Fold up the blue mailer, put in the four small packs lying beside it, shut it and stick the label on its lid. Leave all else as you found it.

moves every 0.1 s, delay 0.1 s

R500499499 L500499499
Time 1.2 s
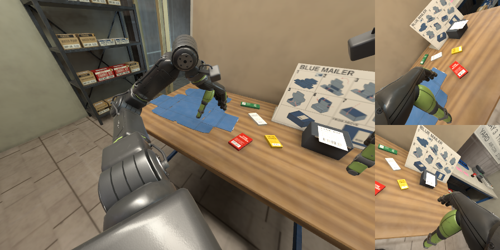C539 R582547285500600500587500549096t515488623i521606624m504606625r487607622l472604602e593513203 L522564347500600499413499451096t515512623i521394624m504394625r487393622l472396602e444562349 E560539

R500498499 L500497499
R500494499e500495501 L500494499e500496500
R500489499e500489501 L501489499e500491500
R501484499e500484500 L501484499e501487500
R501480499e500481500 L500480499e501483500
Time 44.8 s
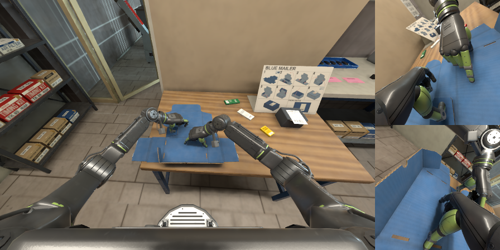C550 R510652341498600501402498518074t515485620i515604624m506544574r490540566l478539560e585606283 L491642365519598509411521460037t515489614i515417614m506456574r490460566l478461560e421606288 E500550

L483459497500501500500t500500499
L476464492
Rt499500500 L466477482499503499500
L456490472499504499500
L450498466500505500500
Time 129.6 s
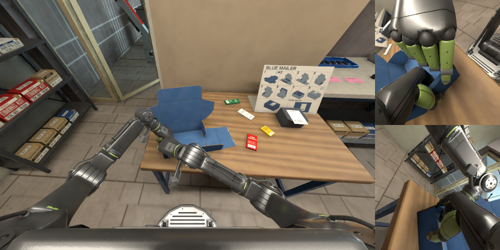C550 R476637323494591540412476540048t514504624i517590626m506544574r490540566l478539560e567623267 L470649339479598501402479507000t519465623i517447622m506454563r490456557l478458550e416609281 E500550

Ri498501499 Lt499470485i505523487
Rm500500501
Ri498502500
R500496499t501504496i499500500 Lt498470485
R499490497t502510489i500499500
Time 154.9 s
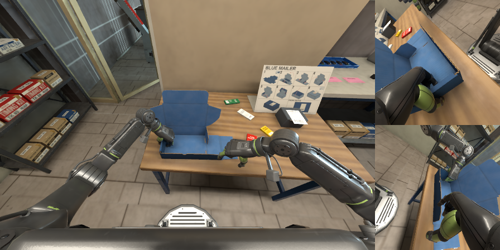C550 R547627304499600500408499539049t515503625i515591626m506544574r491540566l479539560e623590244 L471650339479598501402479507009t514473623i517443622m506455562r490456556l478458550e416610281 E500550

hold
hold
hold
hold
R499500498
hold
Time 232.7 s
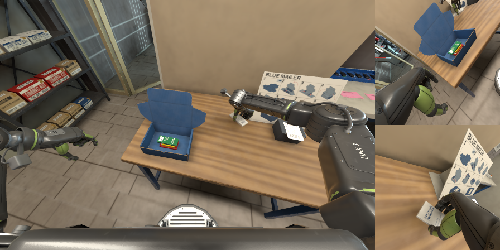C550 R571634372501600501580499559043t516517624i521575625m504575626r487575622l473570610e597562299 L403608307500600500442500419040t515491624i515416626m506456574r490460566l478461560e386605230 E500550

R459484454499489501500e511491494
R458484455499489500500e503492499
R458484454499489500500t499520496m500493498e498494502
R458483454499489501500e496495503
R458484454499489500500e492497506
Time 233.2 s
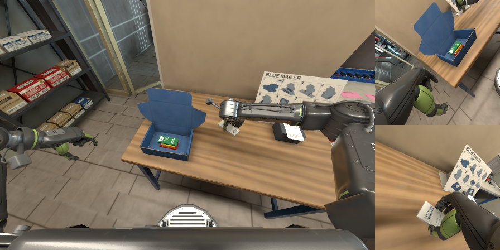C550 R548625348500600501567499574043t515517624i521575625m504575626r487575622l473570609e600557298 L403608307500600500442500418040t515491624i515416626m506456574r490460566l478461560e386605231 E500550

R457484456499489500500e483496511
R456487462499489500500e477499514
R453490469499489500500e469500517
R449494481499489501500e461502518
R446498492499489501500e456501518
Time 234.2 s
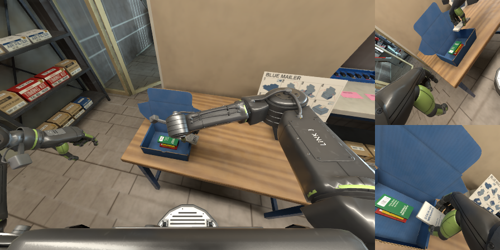C550 R492623336501600499532500595043t515517624i521574625m504575626r487575622l473570610e560559312 L403608307500600500442500418040t515491624i515416626m506456574r490460566l478461560e386605231 E500550

R447510514501490501500e455514498
R462520512501492500500e468531493
R479528509501496501500e481537491
R493533506e492537490
R501529504e498532491
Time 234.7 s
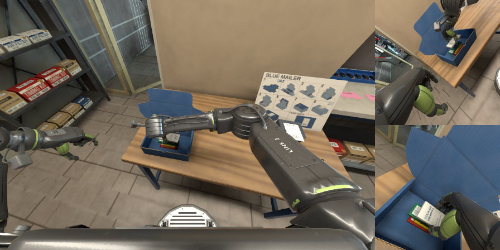C550 R474635342500600500521500598043t515517624i521574625m504575626r487575622l473570610e545574309 L403608307500600500442500418040t515491624i515416626m506456574r490460566l478461560e386605231 E500550

R503523502e500527491
R503517501e500522492
R502509500500499500500e498513495
hold
R502503499500500500500
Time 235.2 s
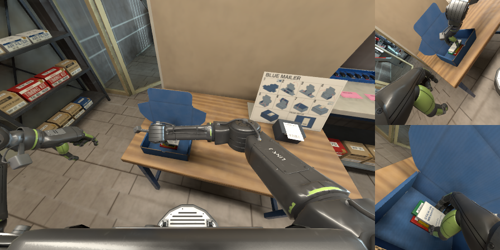C550 R474642343500600500520500598043t515517624i521574625m504574625r487575622l473570609e545583307 L403608307500600500442500418040t515491624i515416626m506456574r490460566l478461560e386605231 E500550

hold
Rt499516498i500492499m500495499r501498500
R502501499t500505500i500497500m500498500r500499500
R502499499t500499500i500501500m500501500r500501500l500501500e499505498
Rt500497500i500503500m500503500r500504500l500504500e499505498
R501499499t500496500i500505500m500506500r500506500l500506500
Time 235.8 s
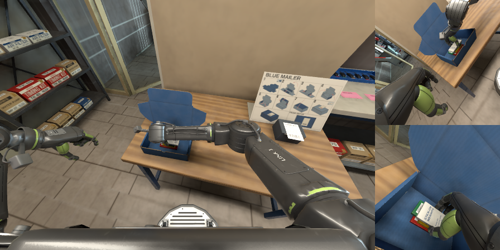C550 R474642343500600500521500598047t515514624i521576625m504576625r487576622l473571610e545584306 L403608307500600500442500418040t515491624i515416626m506456574r490460566l478461560e386605231 E500550

R501491498t500494500i500508500m500509500r500508500l500513500
R501479496t500496500m500506500
R500465493t500498500
R498454488t500501500l500504499
R496455476e495481506
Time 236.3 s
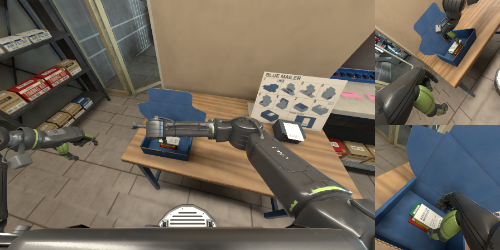C550 R474629340500600500521500598059t515509625i521583625m504583625r487584622l472584609e546579308 L403608307500600500442500419040t515491624i515416626m506456574r490460566l478461560e386605231 E500550

R498462466500499500500e496473508
R520476473500495500500e522472510
R547487486499490499500e551481507
R561493493499487500500e568490500
R563494494499486500500e572493492
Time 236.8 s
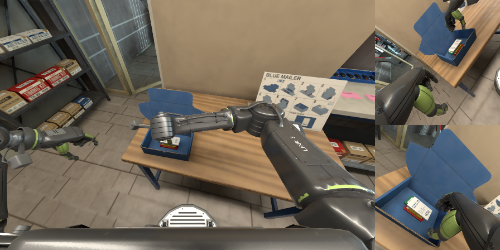C550 R489617329500600501508499600058t515510625i521583625m504583625r487584622l472586609e565568311 L403608307500600500442500419040t515491624i515416626m506456574r490460566l478461560e386605231 E500550

R561494494499486500500e571491485
R559493493499486500500e571495476
R559493492499487499500e570495468
R559493493499487500500e569490459
R560493494499487500500e566486451
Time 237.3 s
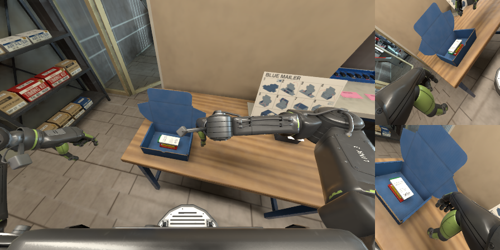C550 R520614326500600500482500598058t515510625i521583625m504583625r487584622l472586609e603564296 L403608307500600500442500418040t515491624i515416626m506456574r490460566l478461560e386605231 E500550

R561493494500487500500e559486443
R560493494500487500500e554485436
R560493494500487500500e544483433
R560493494499487500500
R559493493499486500500
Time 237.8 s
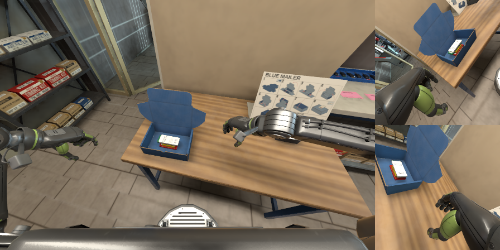C550 R552610323500600500458500591058t515510625i521583625m504583625r487584622l472586609e628556262 L403608308500600500442500419040t515491624i515416626m506456574r490460566l478461560e385605231 E500550

R559493494500486500500
R556494494500488500500
R535496496500492500500
R512498499
hold
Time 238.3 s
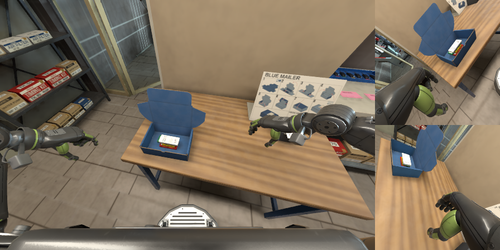C550 R574608321500600500443500582058t515510625i521583625m504583625r487584622l472586609e633553241 L403608308500600500442500418040t515491624i515416626m506456574r490460566l478461560e385605231 E500550

hold
hold
hold
hold
R501500499
hold
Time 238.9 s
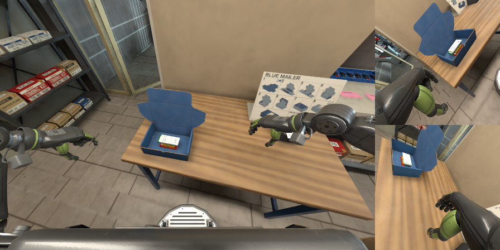C550 R574608321500600500443500582058t515510625i521583625m504583625r487584622l472586609e633553241 L403608308500600500442500418040t515491624i515416626m506456574r490460566l478461560e385605231 E500550

hold
hold
B499504497
B496515489
R498498499 B493529478
B491541470
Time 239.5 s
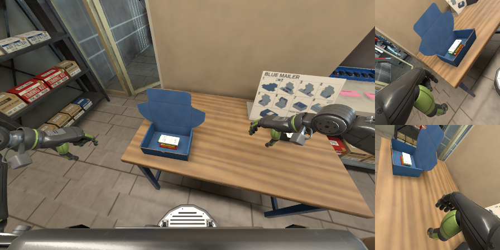C550 R574609321500600500443500582058t515510625i521583625m504583625r487584622l472586609e631553241 L402608307499600500442499418040t515491624i515416626m506456574r490460566l478461560e383605231 E500550

B490545467
B491541470
B493530478
B497515489
hold
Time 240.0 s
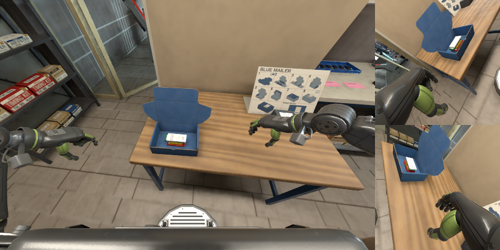C550 R575607322501600500443500582058t515510625i521583625m504583625r487584622l472586609e636553241 L404609308501600500442500418040t515491624i515416626m506456574r490460566l478461560e388605232 E500550

hold
hold
hold
hold
hold
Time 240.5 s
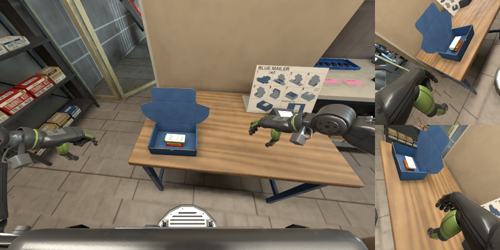C550 R574608321500600500443500582058t515510625i521583625m504583625r487584622l472586609e632553241 L402608308500600500442500418040t515491624i515416626m506456574r490460566l478461560e385605231 E500550

hold
hold
hold
Lt500501500i500498500m500500502r500500501
Lt500507501i502491501m499499517r500502509l501501503
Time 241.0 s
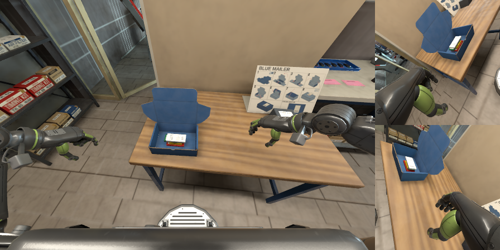C550 R574608321500600500443500582058t515510625i521583625m504583625r487584622l472586609e633553241 L403608308500600500442500418040t515491624i515416626m506456574r490460566l478461560e385605231 E500550

Lt500514501i504487501m498480540r499493535l502502519
Lt500518499i505482498m498456546r495462553l498482543
Lt500514498m499445533r498437544l493447543
Li502493498m500457512r499441521l490437523
Lm500476501r501471503l494453500
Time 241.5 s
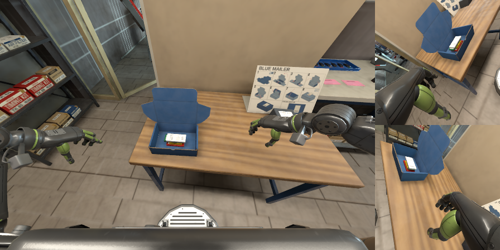C550 R574608321500600500443500582058t515510625i521583625m504583625r487584622l472586609e633553241 L403608308500600500442500419091t515510624i520399626m504410626r487415623l475430609e385605231 E500550

Lm500490499r500487498l500482495
R499499500500501500500t500504500i500496500m500496500r500496500l500495500 L500499501t500497501i500503501m500503500r500500499l501503501
R489498513499509506500t500512500i500488500m500488500r500488500l500487500 L505498517499494495500t500489501i500512501m500511500r500509499
R477496530498520514500t500512500i500488500m500488500r500488500 L512496538497486489500m500511500l500511504
R471496540497527518500t500502500i500499500m500499500r500495500l500495500 L516496551496482486500t500487500i500511499m500511499r500511500l500513501
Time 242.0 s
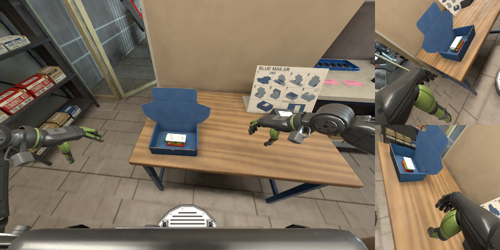C550 R571608326494600499451498587044t515517625i521576625m504576626r487576622l472577609e632554248 L405608313505600499447501415087t515505625i521403626m504403626r488402622l473409608e384604238 E500550

R469496541497528519500t501510498i500495499m500498499r500497500l500498500 L517496554497481485500t500489500i500510500m500512500r500511500l500511500e506501541
R468496539497528519500t500500499i500499500m500499500 L517496553497481485500t500487500i500512500m500512500r500512500e512504541
R468495537497528519500t501512498i500492499m500494499 L517496551497481485500t500487500i500513500m500512500r500511500l500507499e515504541
R469495537498529519500t500499501i500499501m500498501 L517495550498481485500t500489500i500511500m500512500r500512500l500505500e518504539
R469496536498528518500t500505500i500497500m500499500 L518495550498481486500t500490500i500511500m500511500r500511500l500505500e522504538
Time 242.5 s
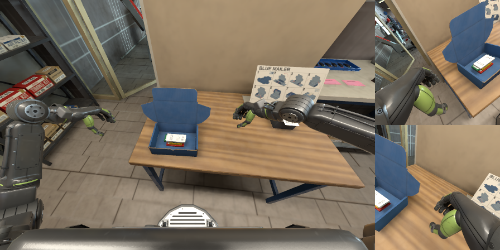C550 R554606345463593503497496600032t515524623i521571625m504572625r487571622l472574609e627557263 L414605338530595496476504403055t515489624i521419625m504419625r488418622l473423609e388604255 E500550

R479496524499519512500t499496501i500502500 L518496550497481486500t500492500i500505500m500505500r500505500l500502500
R492498509500508505500i500501500 L518496549497481486500t500497500i500504500m500503500r500504500
R500498500 L513496532499487490500t500497500
L506497511t501497499i500504499m500502499
Rt500499500 Lt500498500i501501500m500501500
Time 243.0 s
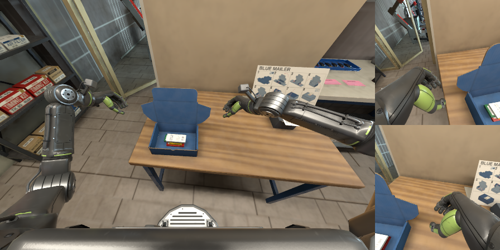C550 R545604355448585514525500597032t515524624i521570625m504571625r487571622l472573609e622561273 L424603363553585504508499400034t515478624i520429626m504429625r488429622l473427609e399604273 E500550

L500499499
hold
Re498507501
Re498516499
Re497522498
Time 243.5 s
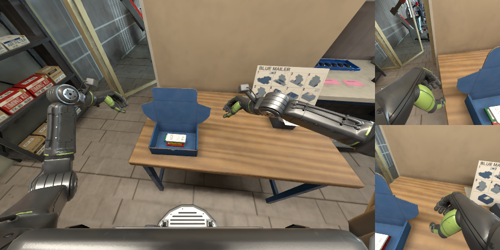C550 R545604356449585514525500597032t515523624i521570625m504571625r487571622l472573609e622565273 L424603364553585505509500400032t515477624i521430625m504430625r488429622l473427609e400605273 E500550

Re495525498
R499499498e494526498
Re493526498
Re491526499
Re489527499 L500499499
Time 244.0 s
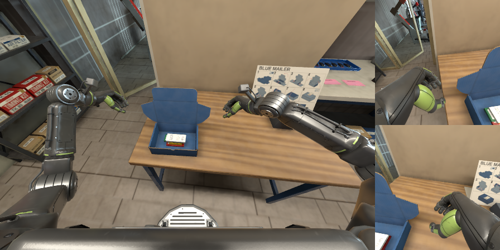C550 R545604355449585514526500597032t515523624i521570625m504571625r487571622l472573609e619578272 L424603364553585505509500400032t515477624i521430625m504430625r488429622l473427609e400604273 E500550

Re487529499
R499499499e484530499
Re481530500
Re479531500
R499500499500499500500e476531500
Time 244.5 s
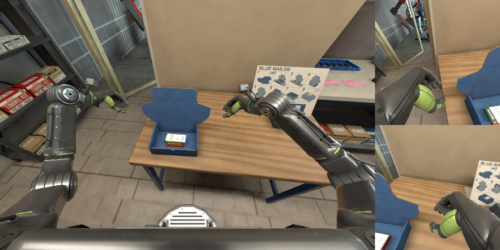C550 R545604356448585514526500597032t515523624i521570625m504571625r487571622l472573609e610594271 L424603364552585505509500400032t515477624i521430625m504430625r488429622l473427609e400605273 E500550

Re473530501
Re469529501
Re466528502
Re470522502
hold
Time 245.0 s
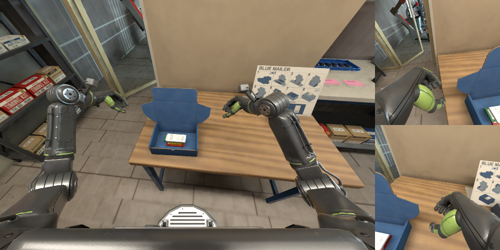C550 R545604356448584514525500597032t515523624i521570625m504571625r487571622l472573609e595609271 L424603364553585505509500400032t515477624i521430625m504430625r488429622l473427609e400605273 E500550

hold
hold
R493504505501502514500 L509505504499498486500
R486510511503503528500 L517511508499496472500
R483513513503504532500 L522514510499496467500
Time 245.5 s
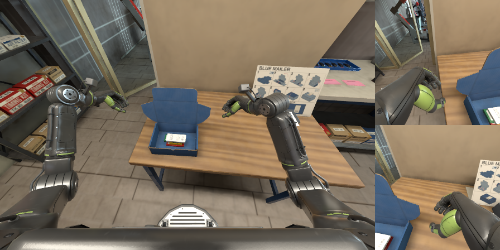C550 R542605358437576515527502596032t515523624i521570625m504571625r487571622l472573609e590614267 L427604365564577505510497401032t515477624i521430625m504430625r488429622l473427609e404608273 E500550

R483511511503504530500 L523512509499496470500
R480508508503503522500 L525508505499497478500
R477504506502502514500 L526505502500498487500
R473501503 L527501499500499494500
R474500501 L527500497500500498500
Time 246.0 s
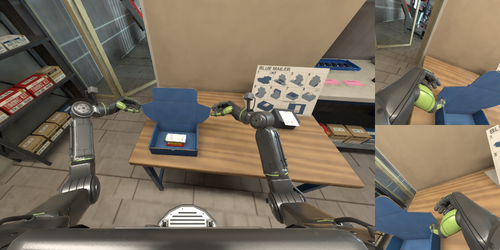C550 R531609363413544522529510595032t515523624i521570625m504571625r487571622l472573609e577622263 L441608369589545507513491401032t515477624i521430625m504430625r488429622l473427609e416616272 E500550

R484498500501500500500 L517499498
L506499499
R500499499
hold
hold
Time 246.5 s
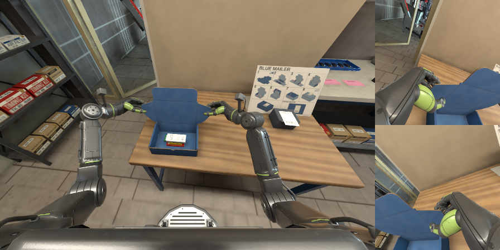C550 R525609364413544522529509595032t515523624i521570625m504571625r487571622l472573609e575623263 L447608368590544507513491401032t515477624i521430625m504430625r488429622l473427609e418617271 E500550

hold
hold
L499499498
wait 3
R501498499t500505500i500495500m500495500r500495500l500494500 L501498500t500495500i500505500m500505500r500506500l500505500
R501497498 L500498501501500500500
R501497498i500495500m500495500r500495500 L500498500t500495500i500506500m500505500r500506500l500505500
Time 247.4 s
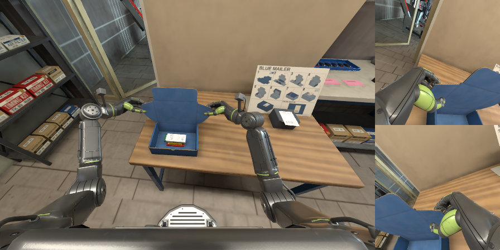C550 R525608364413544522529509595026t515526624i521567626m504567625r487568622l472569609e575623263 L446608369590544507513491401025t515473624i521433626m504433625r488433622l473431609e418617271 E500550

R501498499t500504500i500494500m500495500r500495500l500495500 Lt500496500i500506500m500505500r500506500l500505500
Rt500504500i500495500m500495500r500495500l500495500 Lt500496500i500506500m500505500r500506500l500505500
Rt500504500i500494500m500495500r500495500l500495500 Lt500496500i500506500m500505500r500506500l500505500
Rt500504500i500494500m500495500r500494500l500495500 Lt500496500i500506500m500505500r500506499l500505500
Rt500504500i500494500m500495500r500494500l500495500 Lt500496500i500506500m500505500r500506499l500505500
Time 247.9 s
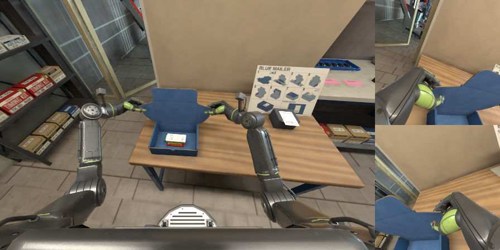C550 R525608364413544522529509595014t515531624i521560626m504561625r487561622l472563609e575623263 L446608369590544508513491401013t515468624i521441626m504440626r488440622l472437609e418617271 E500550

Rt500504500i500494500m500495500r500494500l501495500 Lt500495500i500506500m500505500r500506500l500505500
R500499498501501500500t500504500i500494500m500495500r500494500l501495500 Lt500495500i499506500m500506500r499500500l500505500
R499499495501504500500t500504500i500495500m500495500r500494500l500495500 L501498495500496501500t500495500m500506500r500499500l500505500
R498499491500507500500t500501500i500498499m500499500r500498499l500494500 L501498491500493501500t500495498i499504498m500501499r500502499l500507500
R496498487500511499500t501510496i500494497m500499498r501496498l500495500e488508486 L502498487500489501500t502485494i499508496m500503497
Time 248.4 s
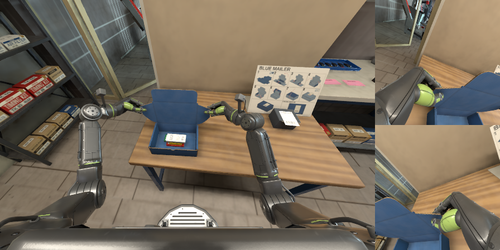C550 R525608362414544527534508594002t515535625i521552626m504553626r487554623l472554609e573624261 L446608367589545512518491402001t515463625i521449626m504446626r487443622l472446609e418618268 E500550

R494498485500514499500t502521492i499489495m501496497r501495498e488508484 L504497484501486501500t503476489i499513494m500506496r500504498
R491498484500517498500t504528488i499488494m501494497r501495498l500498500e486508484 L507497483501483501500t504473488i499514494m500507496r501505498
R488498483500520498500i499489494e481508486 L511497482500481502500
R484497484500523498500t504528488i499487494m500494498r501496498l500498500e473507489 L516496482500478502500t505476489i499516493m501508496l500501500e525515474
R481497485500525499500i498485492e466506493 L520497483501477502500i500517492e524512475
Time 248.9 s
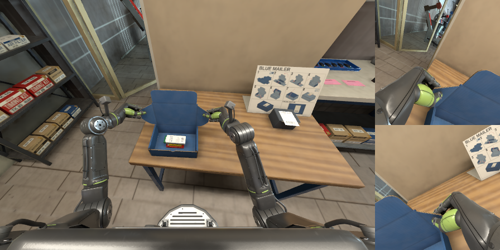C550 R522608356431548554564507576000t516539624i523552626m505552624r488552621l472550609e564628253 L448607360577548542551493414000t515459623i521447626m504447624r488446621l472450609e427627255 E500550

R478497488500525499500t502525489i496482491m500493497e464503499 L523497486501476502500r500502499e526510480
R476497491500524498500m500494497r500499500e466499507 L525497488501477502500t501476489i495516493m500505498r500501500e530508486
R477497494501523498500e471496514 L524497491501478502500e529505492
R478498496501520498500t502525489i498482492e476493519 L523498494501480502500e526502498
R480497498500516499500t502524489r500499500e481492522 L522497496501484501500i491518492m500502499r500501500e520501502
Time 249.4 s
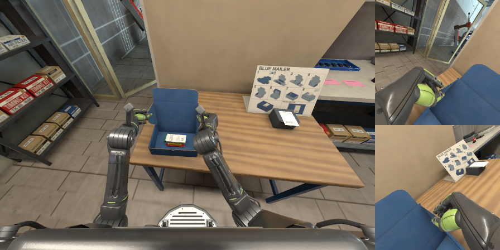C550 R514608353464549579592504540000t516540624i521554626m504552624r488550621l472549609e549628257 L455607356549550572584496446000t520461624i528447626m505449624r488448621l472451609e441630248 E500550

R483497499500511500500e486492520 L520498498501489501500e513500505
R487499499500505500500e492495512 L515499500501496501500t496476489i491519491e506499504
R491499499t502522490i503479492m501491496r500499499e497497505 Le501499502
R493499499
Ri503477491
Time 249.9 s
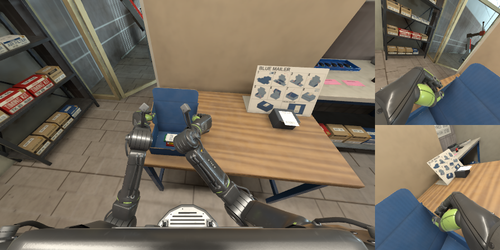C550 R512607353476550583596502527000t515540623i516556627m503553625r488549620l472549609e545626262 L458607355538550578590497458000t518460623i524445627m504447624r488449621l472451609e445630248 E500550

R494499498t501516493i503482493m501493497 Lt499483493i496517494r500501500
R496499495501498501500t500506498i501494498m501498499e505501500 L506499500501506499500t499494498i498506498m500501499e486500501
R499500492503498501500t500499500i498501500m500501500r500501500l500501500e511502499 L503500502502510499500t500501500i500499500m500499500r500499500l500499500e472499500
R504501495502494502500t499497500i498503500m500504500r500504500l500504500e518503496 L498501502502512499500t500503500i501496500m500497500r500496500l500496500e461497501
R507502497500489502500t499495500i498505500m499505500r500505500l500505500e525504494 L493501501501513499500t500505500i502495500m500495500r500493500l500495500
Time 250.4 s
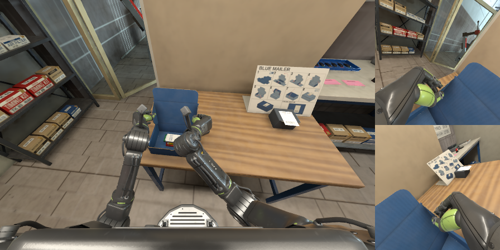C550 R512607351473547584595502530003t516539624i517558627m503555625r488550620l472550609e549626261 L458607356546548575586497449004t518462624i524441628m504445625r488448620l472450609e435630248 E500550

R509502493500485501500t499482500i499516498m500513500r500514501l499522501 L491500496500515499500t499518500i501485498m500484500r500481501l499478500e464494494
R510500488500483501500t500472501i500531496m500528500r500526502l500530501 L490499491500518499500t498528501i498475497m500479501r500476501l500470501e460491489
R515499485500480502500t500477501i504525497m500525499r499525501l500527500 L484498488500521498500t498523500i497475495m500480500r500480501l501473500
R522499486500478502500i502513499m501513500r500519500 L477498490499522498500t498513500i496485497m500484499r500488500l501485499
R530499492500477501500i504500501m501504500r500511499l501507499 L470499499499523499500i497498500m500490499r500491500l501493499
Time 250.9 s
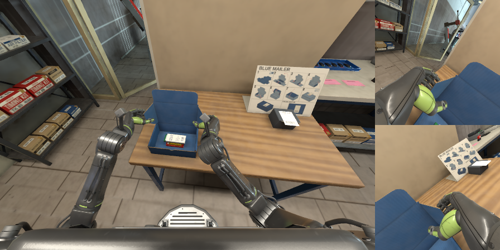C550 R518608345445546570580505560058t515512625i518587624m503583625r487579622l472582610e572627254 L451608352570546554563496422057t516488624i522413623m504420625r488422622l472417610e408622243 E500550

R535500501500477501500r500505500e577473491 L466499510500522499500i499503502m500496500
R536501513500478502500i502497501e574463498 L465499522500520498500i500504502m500500501e451456517
R536501523500480502500e564456504 L467501531499519498500e479473530
R530501532500479502500r500499500 L476502539499519499500e503488545
R519502540499478502500 L490503543499520499500e518493558
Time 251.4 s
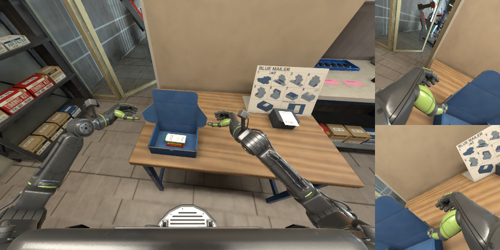C550 R534609352421545542549505587058t515510625i521583626m504584625r487584621l473586609e608607255 L436608364587545522527494404058t515490624i521417625m504416625r488416622l472414609e389605256 E500550

R505501538500480502500 L508502535499520499500e523492557
R490499528500483501500 L522500521500518499500e522493544
R486498515500488500500 L521500508501512499500e515496526
R492498504 L510499501501505500500
hold
